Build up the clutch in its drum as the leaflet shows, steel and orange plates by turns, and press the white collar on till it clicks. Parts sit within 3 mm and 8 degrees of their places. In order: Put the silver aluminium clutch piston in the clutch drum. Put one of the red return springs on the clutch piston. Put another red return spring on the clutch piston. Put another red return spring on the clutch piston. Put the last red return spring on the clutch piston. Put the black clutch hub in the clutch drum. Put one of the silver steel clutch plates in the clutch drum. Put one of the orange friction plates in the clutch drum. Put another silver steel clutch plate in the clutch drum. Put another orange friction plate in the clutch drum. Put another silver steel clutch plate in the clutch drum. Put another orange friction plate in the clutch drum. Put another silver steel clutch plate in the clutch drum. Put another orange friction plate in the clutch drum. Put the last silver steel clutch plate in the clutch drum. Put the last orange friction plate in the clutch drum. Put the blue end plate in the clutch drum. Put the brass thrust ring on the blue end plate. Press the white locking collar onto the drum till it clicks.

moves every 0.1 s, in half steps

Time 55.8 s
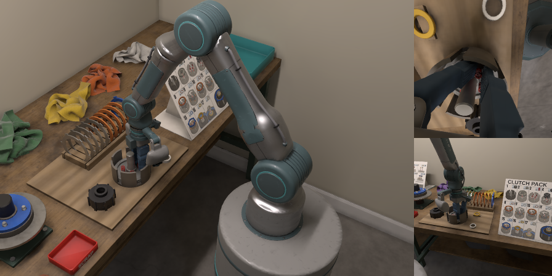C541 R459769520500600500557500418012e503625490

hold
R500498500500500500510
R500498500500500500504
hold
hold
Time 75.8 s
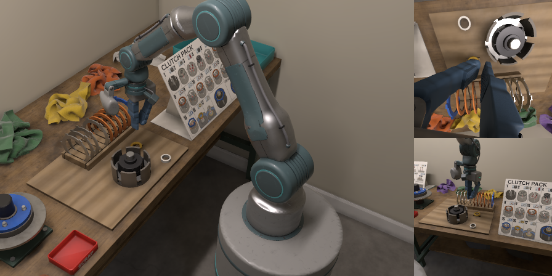C541 R452742542496600497422495437007e514620491

R436494612502468497500
R437498609504468498500
R437498606506468500500
R444502596504472499500
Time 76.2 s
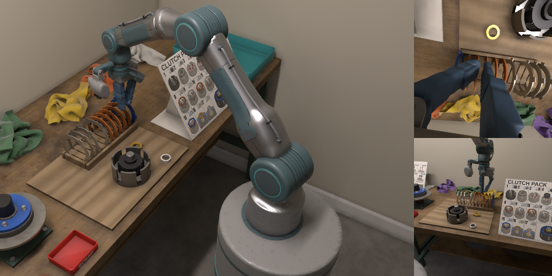C541 R438741567499600498439498420007e502635505

R454508580504476499500
R468512555504484499500
R482512531503490501500
R492508514
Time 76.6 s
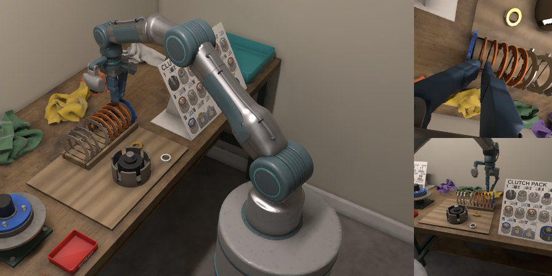C541 R431744577500600499449499414007e496648513

R499502503
hold
hold
R501510497
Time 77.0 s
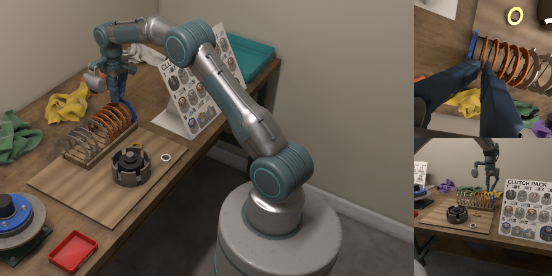C541 R431745578500600500448500414007e496649514

R499520498
R499530498
R501532497
R503528498
